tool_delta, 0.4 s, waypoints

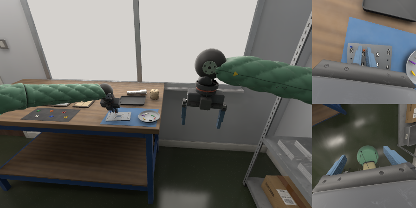R 160 324 464, 0 100 0, 98 0 -19, 110. L -265 521 881, 5 87 50, 100 0 -9, 13. Camera 554, 0 47 88, 100 0 0

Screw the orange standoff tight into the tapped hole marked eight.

R501499499500500500500 L502502500543500426500
